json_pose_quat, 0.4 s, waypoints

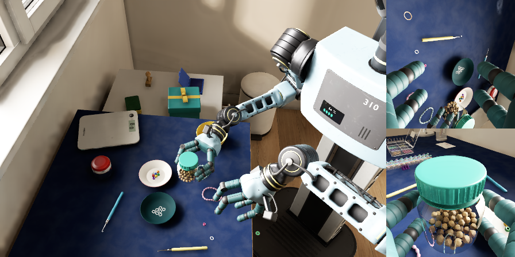R 422 -264 95, 94 22 -26, 23 -97 0, 60, tips 19 -37 131, 19 38 131, -19 38 131, -19 -38 131. L 463 -53 198, 50 -33 -80, 65 -47 60, 56, tips 19 36 130, 19 -36 131, -19 -36 131, -19 36 131. Camera 802 208 945, -43 -52 -74, -77 63 1
{"right": {"position": [0.422, -0.264, 0.095], "rotation": [0.071, -0.788, -0.092, -0.605], "gripper": 0.060, "thumb": [0.019, -0.037, 0.131], "index": [0.019, 0.038, 0.131], "middle": [-0.019, 0.038, 0.131], "ring": [-0.019, -0.038, 0.131]}, "left": {"position": [0.463, -0.053, 0.198], "rotation": [0.275, 0.843, 0.436, 0.155], "gripper": 0.056, "thumb": [0.019, 0.036, 0.130], "index": [0.019, -0.036, 0.131], "middle": [-0.019, -0.036, 0.131], "ring": [-0.019, 0.036, 0.131]}}

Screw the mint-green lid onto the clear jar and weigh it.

{"right": {"position": [0.455, -0.401, 0.117], "rotation": [-0.020, -0.793, 0.026, -0.609], "gripper": 0.045, "thumb": [0.019, -0.023, 0.129], "index": [0.019, 0.016, 0.127], "middle": [-0.019, 0.016, 0.127], "ring": [-0.019, -0.016, 0.127]}, "left": {"position": [0.474, -0.029, 0.203], "rotation": [0.332, 0.821, 0.423, 0.190], "thumb": [0.019, 0.037, 0.130], "ring": [-0.019, 0.037, 0.131]}}
